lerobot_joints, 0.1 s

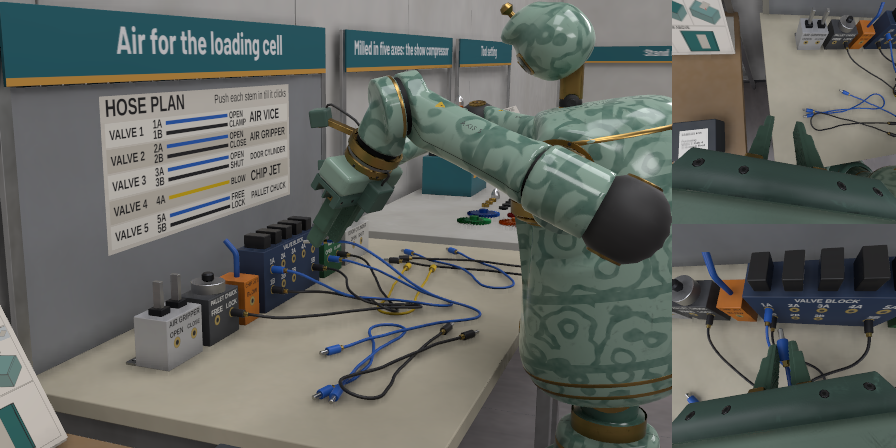R joints 110 37 -109 101 -131 63 42, 617 -139 156, 55 17 -82, 28 -96 -1, 14. L joints 100 118 -63 130 136 -90 -155, 338 447 304, 54 -17 -82, -30 -95 0, 28. Torso joints 274. Base. Camera -96 1416 532, 39 -90 -20, -92 -40 0
{"right_j1.pos": 110.5, "right_j2.pos": 37.3, "right_j3.pos": -108.6, "right_j4.pos": 101.4, "right_j5.pos": -131.5, "right_j6.pos": 63.1, "right_j7.pos": 42.0, "right_grip.pos": 13, "left_j1.pos": 100.1, "left_j2.pos": 117.7, "left_j3.pos": -62.8, "left_j4.pos": 130.3, "left_j5.pos": 136.2, "left_j6.pos": -90.3, "left_j7.pos": -155.0, "left_grip.pos": 25, "t1.pos": 274.5, "forward.pos": 0.0, "left.pos": 0.0, "turn_left.pos": 0.0}

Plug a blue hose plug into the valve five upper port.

{"right_j1.pos": 112.4, "right_j2.pos": 44.3, "right_j3.pos": -110.7, "right_j4.pos": 103.5, "right_j5.pos": -130.4, "right_j6.pos": 62.7, "right_j7.pos": 40.7, "right_grip.pos": 5, "left_j1.pos": 100.1, "left_j2.pos": 117.7, "left_j3.pos": -62.3, "left_j4.pos": 130.2, "left_j5.pos": 136.5, "left_j6.pos": -90.7, "left_j7.pos": -154.8, "left_grip.pos": 25, "t1.pos": 272.8, "forward.pos": 0.0, "left.pos": -0.1, "turn_left.pos": 0.0}
